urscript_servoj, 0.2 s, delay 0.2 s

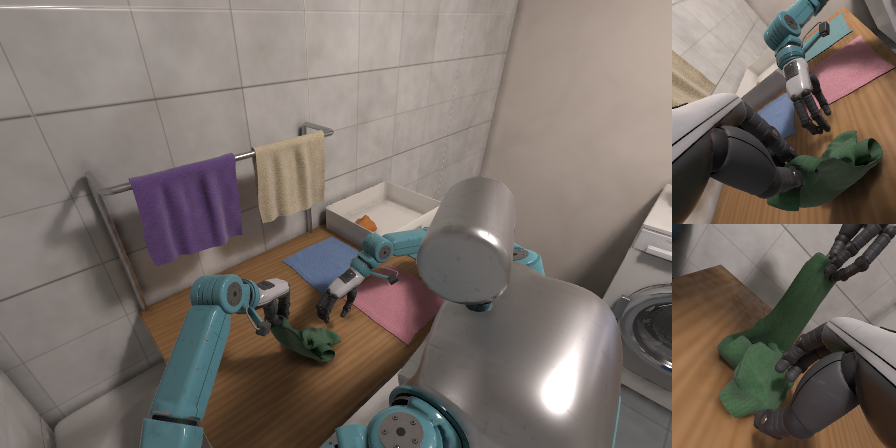R joints 79 45 -71 118 83 -45 -10, 472 -33 72, 7 29 -96, 24 93 30, 45, tips 15 17 124, 21 77 125, 4 77 125. L joints 91 53 -56 112 106 -70 -19, 485 133 192, 4 -16 -99, -23 96 -17, 0, tips 15 -35 125, 22 -50 125, 4 -48 125. Torso joints 185. Base. Camera 30 456 762, 57 -64 -51, -75 -66 -1
servoj([1.3792, 0.7908, -1.2308, 2.0584, 1.4521, -0.7904, -0.1750]) # right
rq_move(135) # right
set_thumb([0.015, 0.017, 0.124]) # right
set_index([0.021, 0.077, 0.125]) # right
set_middle([0.004, 0.077, 0.125]) # right
servoj([1.5822, 0.9194, -0.9732, 1.9570, 1.8487, -1.2254, -0.3272]) # left
rq_move(255) # left
set_thumb([0.015, -0.035, 0.125]) # left
set_index([0.022, -0.050, 0.125]) # left
set_middle([0.004, -0.048, 0.125]) # left
set_torso([0.185])
set_base([0.000, 0.000, 0.0000])

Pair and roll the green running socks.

servoj([1.2932, 0.7129, -1.2717, 2.0369, 1.2566, -0.7027, -0.0669]) # right
rq_move(134) # right
set_thumb([0.015, 0.017, 0.125]) # right
set_thumb([0.016, -0.048, 0.121]) # left
set_index([0.021, -0.042, 0.123]) # left
set_middle([0.005, -0.045, 0.124]) # left
